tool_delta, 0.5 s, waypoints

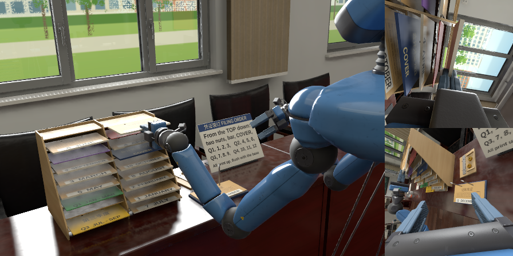R 250 478 1472, -86 51 0, 42 69 59, 94. L -195 421 1364, -58 0 81, 0 -100 1, 5. Base. Camera 1509, -1 30 95, 100 3 0

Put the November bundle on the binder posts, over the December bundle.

R500500500 L382432413496499499495 B500500500
